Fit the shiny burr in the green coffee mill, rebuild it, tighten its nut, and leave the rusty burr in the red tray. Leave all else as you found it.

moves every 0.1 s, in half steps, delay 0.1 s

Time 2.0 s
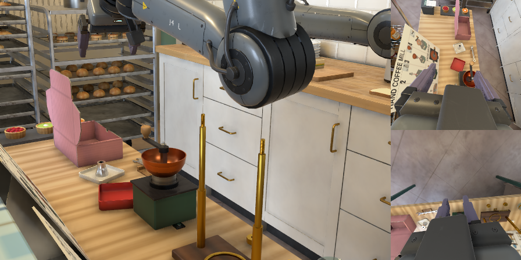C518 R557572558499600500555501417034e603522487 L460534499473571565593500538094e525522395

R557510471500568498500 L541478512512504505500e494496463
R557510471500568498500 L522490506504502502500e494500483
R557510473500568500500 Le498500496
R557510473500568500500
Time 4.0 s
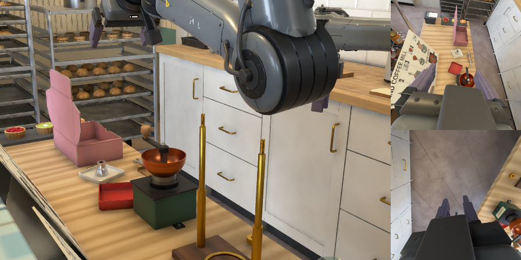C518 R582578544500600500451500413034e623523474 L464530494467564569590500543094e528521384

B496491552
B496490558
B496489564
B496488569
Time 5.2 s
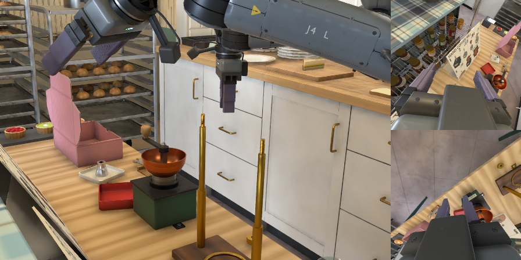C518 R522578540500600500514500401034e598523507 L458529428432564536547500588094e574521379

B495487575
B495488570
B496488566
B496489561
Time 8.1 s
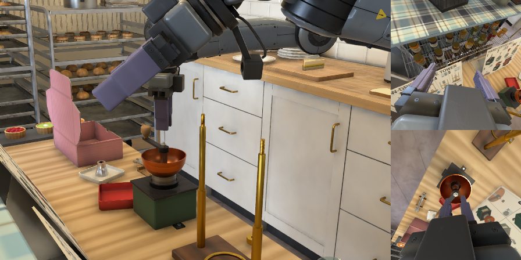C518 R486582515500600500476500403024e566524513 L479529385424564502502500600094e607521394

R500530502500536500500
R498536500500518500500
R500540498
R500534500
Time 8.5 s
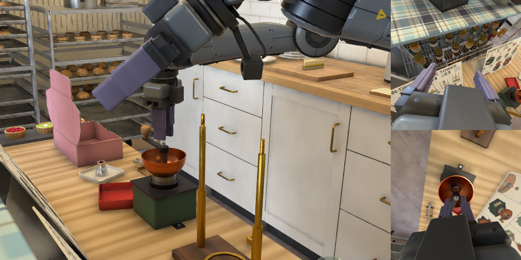C518 R486589515500600499454500411024e564525503 L479529385424564501502500600094e607521394

R502524500502498500476
R500512500
R500504500
hold
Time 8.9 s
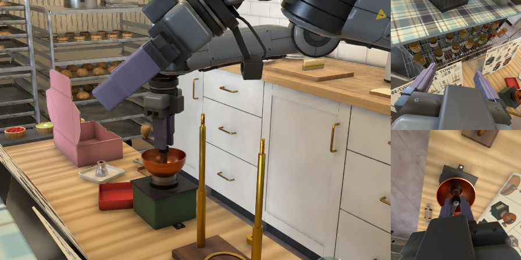C518 R486594515500600500455500411016e563524493 L479529385424564502502500600094e607521394

hold
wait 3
R500500500500456500500
R500498500500412500500
R500498500500396500500
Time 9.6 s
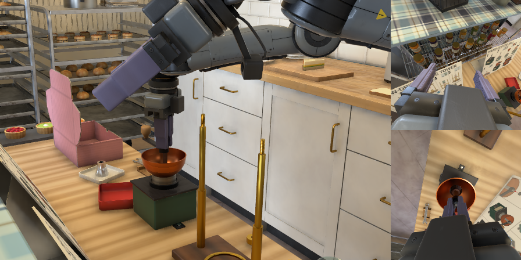C518 R486594515500600500467500406012e564524494 L479529385424564502502500600094e607521394

R500498500500394500500
R500498500500394500500
R500498500500392500500
R500498500500394500500
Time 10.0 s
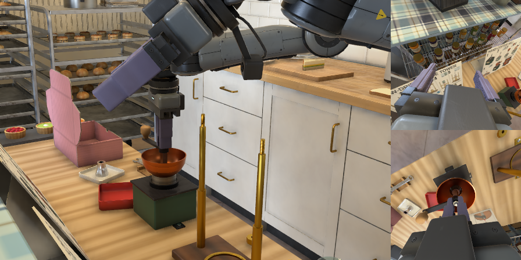C518 R486594515500600500544500410012e570524498 L479530385424564502502500600094e606521394

R500498498500394500500
R500498498500394500500
R500498498500394500500
R500498498500394500500
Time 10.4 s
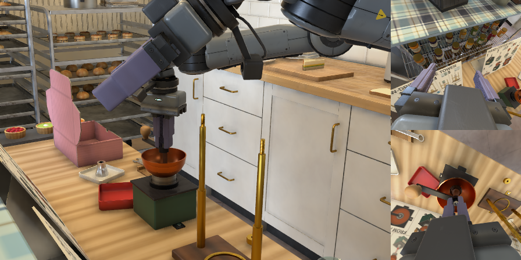C518 R486594515500600500595500470012e573524500 L479529385424564502502500600094e606522394

R500498498500394500500
R500498498500394500500
R502498498500396500500
R502498498500396500500
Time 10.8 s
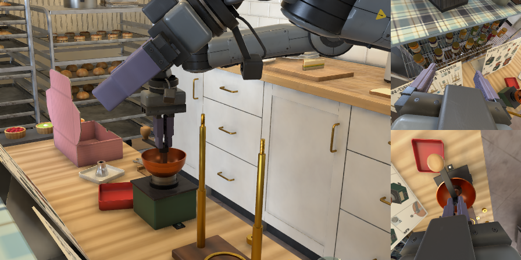C518 R486594515500600500587500548012e574524502 L479529385424564502502500600094e606522394

R502498498500394500500
R502498498500396500500
R502498498502396500500e486502521
R502498498502394500500
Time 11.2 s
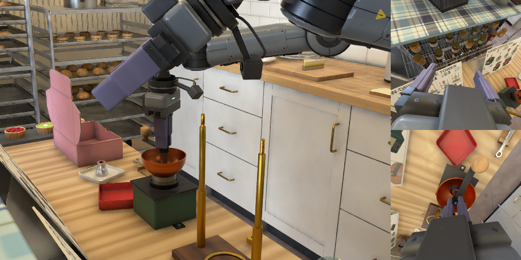C518 R486594515500600500526500596012e573524504 L478529385423564502502500600094e606522394

R502498500500394498500
R502498500500396498500
R502498500502396500500
R502498500502396500500
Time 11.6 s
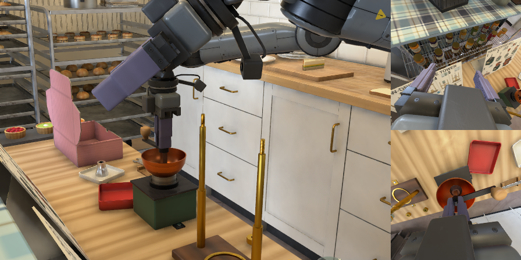C518 R486593515500600500449500586012e569525508 L478529385423564502502500600094e606522394

R502498500500396500500
R502498500500396500500
R502498500502396500500e487494527
R502498502502396500500e497498506
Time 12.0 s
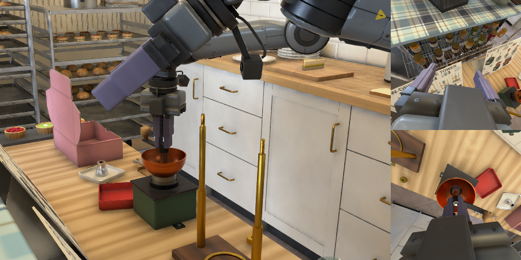C518 R486593515500600499403500522012e564524516 L478529385423564502502500600094e606522394

R502498502500396500500e500500498
R502498502500396500500e500500496
R500498502500396500500e500500496
R500498500500396500500e501502494
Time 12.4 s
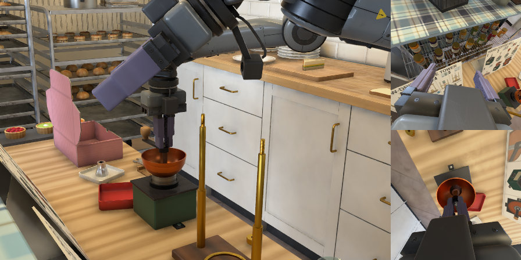C518 R486593515500600500416500445012e564523518 L479529385424564502502500600094e607521394

R500498500500396500500e503502494
R500498500500396500500e502502496
R500498500500402500510e500502496
R500498500500438500509
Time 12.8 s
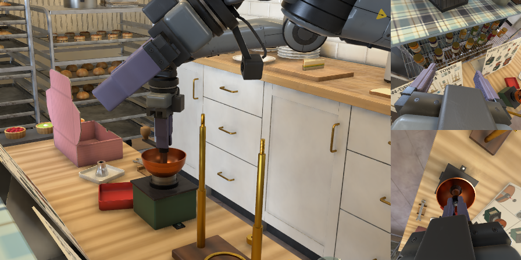C518 R486593515500600500480500402012e564523517 L479529385424564502502500600094e607521394

Re500502496
hold
hold
R500498500500500500500
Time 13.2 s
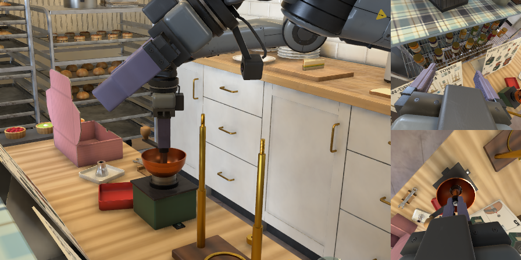C518 R486593515500600500508500400012e564524517 L479530385424564502502500600094e607521394

hold
hold
hold
hold
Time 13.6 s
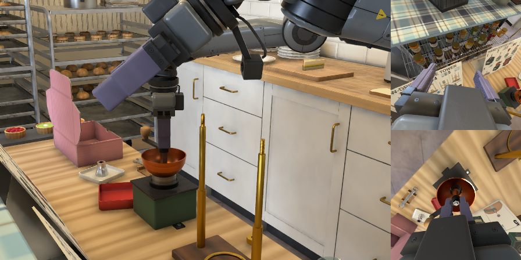C518 R486593515500600500508500400021e564524517 L479529385424564502502500600094e607521394

R500502500500508500500
R498500500500546500500
R500500500500588500500
R502500498500606500500
